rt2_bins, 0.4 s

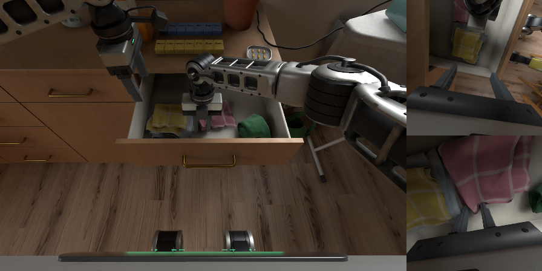R 472 3 683, -14 0 -99, 1 -100 0, 28. L 469 152 871, 1 -9 -100, -100 -1 -1, 76. Base. Head 0 57. Camera 110 0 1197, 54 0 -84, 0 -100 0

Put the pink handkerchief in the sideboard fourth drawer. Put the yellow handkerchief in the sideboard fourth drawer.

0 128 127 128 128 128 128 216 128 128 128 128 128 128 80 128 128 128 128 128
